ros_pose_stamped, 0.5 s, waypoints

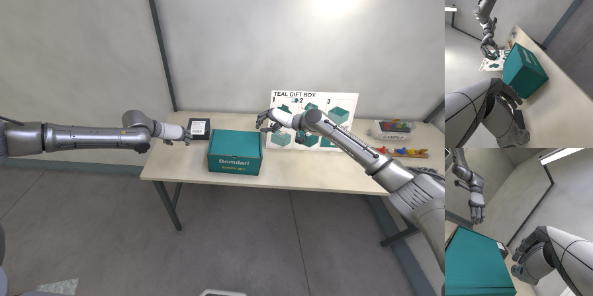R 775 -110 1017, 29 49 -82, 43 70 57, 8, tips 17 40 133, 24 63 135, 7 65 135, -12 66 132. L 704 254 960, 45 8 -89, -23 97 -3, 53, tips 13 -16 134, 25 -85 135, 7 -86 136, -12 -86 131. Base. Head 5 46. Camera 138 8 1538, 69 6 -72, 9 -100 0
right_pose: {position: {x: 0.7752, y: -0.1096, z: 1.0175}, orientation: {x: 0.258, y: 0.918, z: 0.290, w: 0.077}}
right_gripper: {position: 0.0078}
right_thumb: {thumb_x: 0.0169, thumb_y: 0.0396, thumb_z: 0.1330}
right_index: {index_x: 0.0245, index_y: 0.0625, index_z: 0.1348}
right_middle: {middle_x: 0.0066, middle_y: 0.0647, middle_z: 0.1348}
right_ring: {ring_x: -0.0116, ring_y: 0.0661, ring_z: 0.1317}
left_pose: {position: {x: 0.7037, y: 0.2541, z: 0.9603}, orientation: {x: -0.116, y: 0.965, z: 0.013, w: 0.233}}
left_gripper: {position: 0.0533}
left_thumb: {thumb_x: 0.0129, thumb_y: -0.0160, thumb_z: 0.1343}
left_index: {index_x: 0.0250, index_y: -0.0854, index_z: 0.1354}
left_middle: {middle_x: 0.0068, middle_y: -0.0855, middle_z: 0.1355}
left_ring: {ring_x: -0.0117, ring_y: -0.0858, ring_z: 0.1311}
base: {forward: 0.0000, left: 0.0000, turn_left: 0.000}
head: {pan: 0.087, tilt: 0.800}

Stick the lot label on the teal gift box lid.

right_pose: {position: {x: 0.7757, y: -0.1097, z: 1.0169}, orientation: {x: 0.253, y: 0.919, z: 0.292, w: 0.077}}
right_gripper: {position: 0.0142}
right_thumb: {thumb_x: 0.0156, thumb_y: 0.0354, thumb_z: 0.1344}
right_index: {index_x: 0.0245, index_y: 0.0655, index_z: 0.1350}
right_middle: {middle_x: 0.0066, middle_y: 0.0662, middle_z: 0.1349}
left_pose: {position: {x: 0.7564, y: 0.2268, z: 0.9363}, orientation: {x: -0.186, y: 0.895, z: -0.179, w: 0.363}}
left_gripper: {position: 0.0539}
left_thumb: {thumb_x: 0.0124, thumb_y: -0.0156, thumb_z: 0.1346}
left_index: {index_x: 0.0250, index_y: -0.0855, index_z: 0.1355}
left_ring: {ring_x: -0.0116, ring_y: -0.0860, ring_z: 0.1311}
base: {forward: 0.0000, left: 0.0000, turn_left: 0.001}
